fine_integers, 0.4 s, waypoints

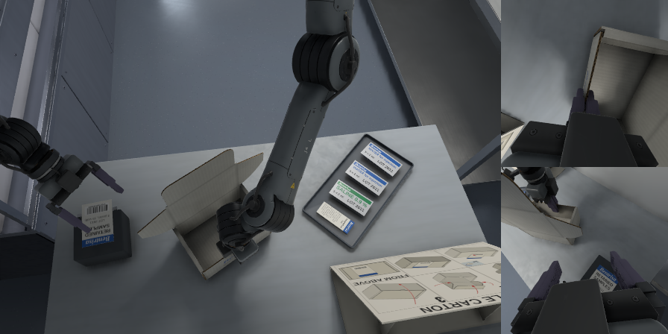R 460 -143 1063, 27 58 -77, 91 -41 0, 94. L 481 155 918, 0 0 -100, -74 -68 0, 7. Base. Camera 691 207 1792, -45 -5 -89, -12 99 0
45951,-14345,106344,-22257,-14372,-8140,9400,48126,15546,91780,28759,-12605,39,676,0,0,0

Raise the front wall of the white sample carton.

45941,-14339,106339,-22245,-14399,-8164,9400,45747,17042,91894,30741,-6288,-24,0,-1,16,-3
